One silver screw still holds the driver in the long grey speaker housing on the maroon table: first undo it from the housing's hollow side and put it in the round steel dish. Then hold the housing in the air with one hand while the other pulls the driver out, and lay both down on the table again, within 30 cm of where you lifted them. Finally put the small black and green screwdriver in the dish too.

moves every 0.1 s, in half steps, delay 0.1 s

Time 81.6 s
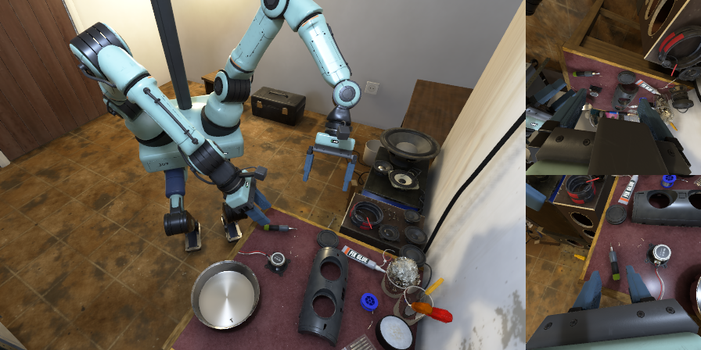C542 R505645361557582496494500400045e421550389 L542626372481584449594500465094e514533448

R533548497
R529540496
R525536497
R522530499
R514522500
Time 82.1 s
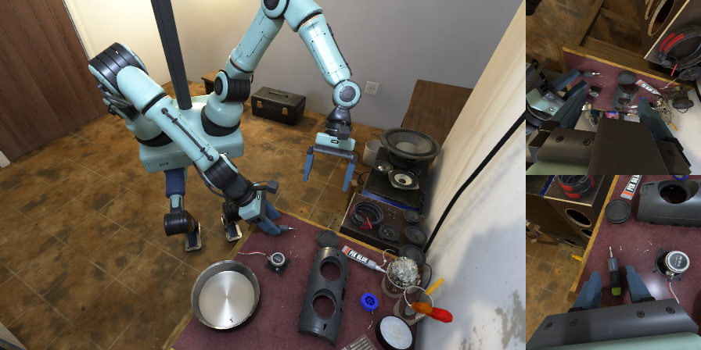C542 R510654360557582497495500400045e426556387 L542626372481584449594500465094e514533448

hold
hold
hold
R502500500500500500460
R502500500500500500460
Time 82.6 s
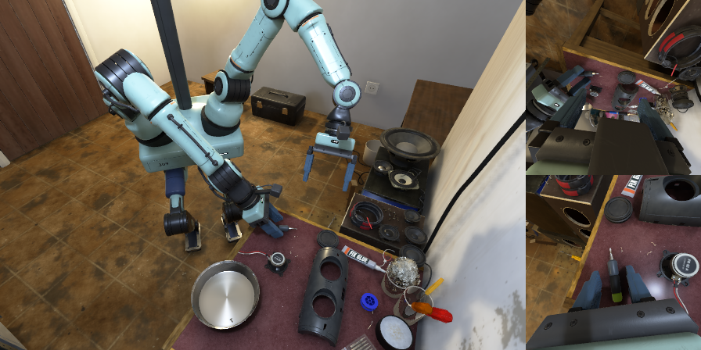C542 R512656360557582497496500400045e428558386 L542626372481584449594500465094e514533448

R500500500500500500469
hold
R500500500
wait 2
R500468500e489482507
R500436498
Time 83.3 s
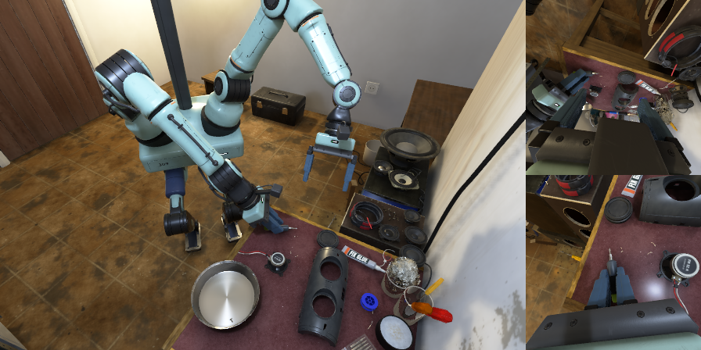C542 R512656360557582497496500400016e428558386 L542626372481584449594500465094e514533448

R495410491500504500500
R486412484500510500500
R469430461500522500500
R453450443500532500500
R436470420500542500500
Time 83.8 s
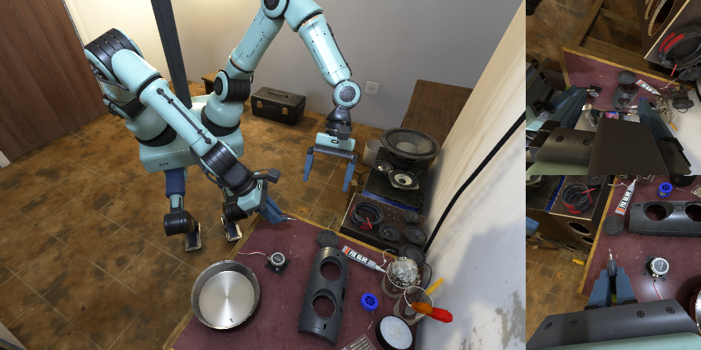C542 R510641357557582493489500401016e424550391 L542626372481584449594500465094e514533448

R425484405500550500500
R416492395500556500500
R412494391500558500500
R410496392500560500500
R410494392500560500500
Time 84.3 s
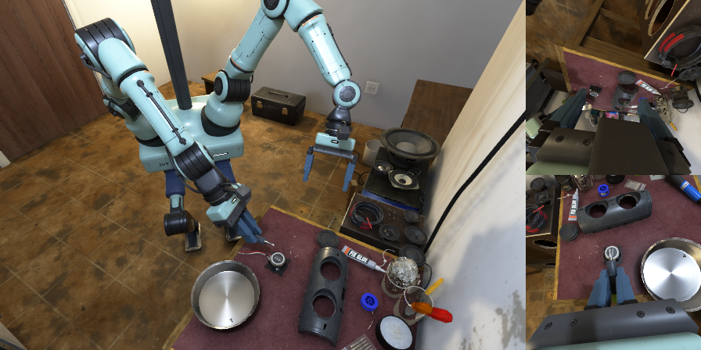C542 R494638337551582474455500411016e420545393 L542626372481584449594500465094e514533448

R412498395500558500500
R421500398500554500500
R448514408500542500500
R479526422500528502500
R499528449
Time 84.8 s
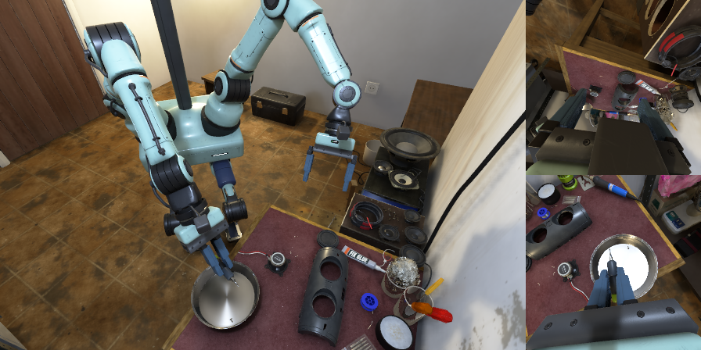C542 R479639316538582457425500434016e425548393 L542626372481584449594500465094e514533448

R504518474498506500500
R501506492498502500500
hold
hold
hold
R500528500
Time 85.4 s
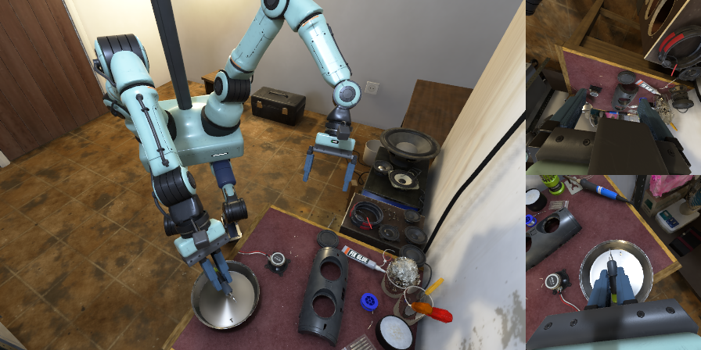C542 R480641312536582456423500436016e427551392 L542626372481584449594500465094e514533448

R500554500
R500570500
R500562500
R500540500
R500520500500500500519
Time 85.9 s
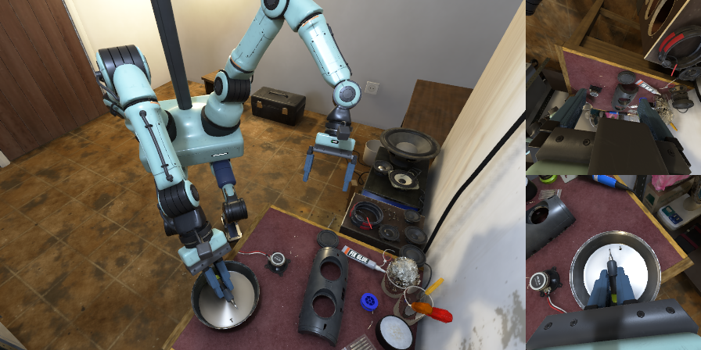C542 R479651312536582456423499436016e428555388 L542626372481584449594500465094e514533448

hold
hold
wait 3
R495470505
R490440513500500500526
R483414522
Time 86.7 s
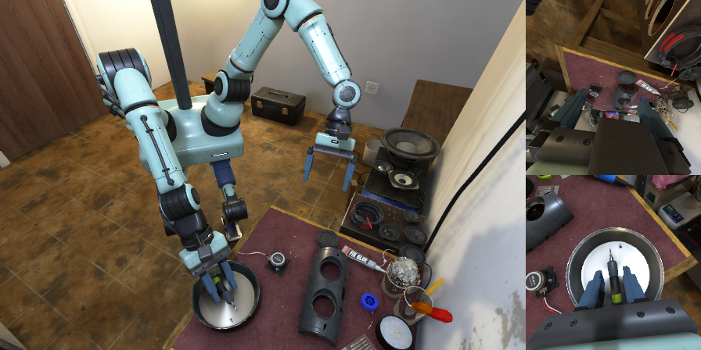C542 R480652312536582456423499436035e428556388 L542626372481584449594500465094e514533448

R475410531
R464414543
R454420556
R444424569
R437428578
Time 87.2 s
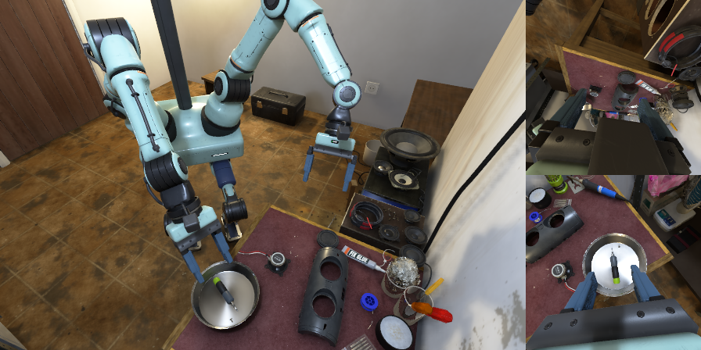C542 R473633320536582455423500436061e420539400 L542626372481584449594500465094e514533448

R434430582
R436436580
R453454558
R473476533
hold
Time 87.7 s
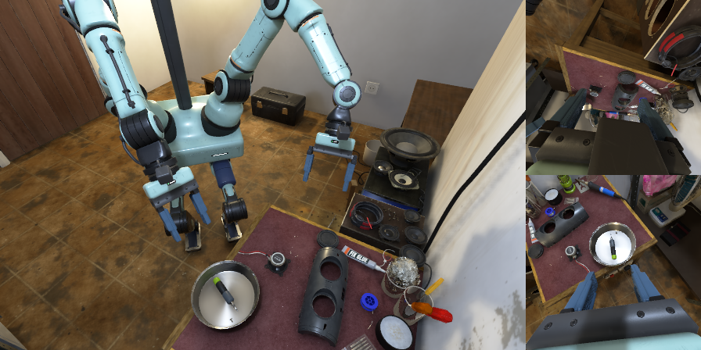C542 R462621334537582455423500436061e409529411 L542626372481584449594500465094e514533448

hold
hold
hold
hold
hold
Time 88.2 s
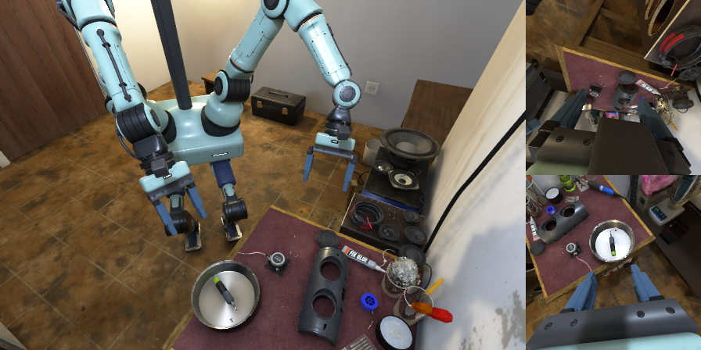C542 R461620335536582456423500436061e408528413 L542626372481584449594500465094e514533448

hold
hold
hold
hold
hold
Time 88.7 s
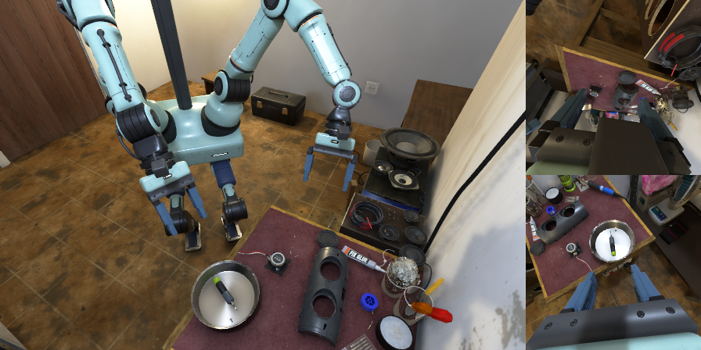C542 R461620335536582456423500436061e408528413 L542626372481584449594500465094e514533448

done
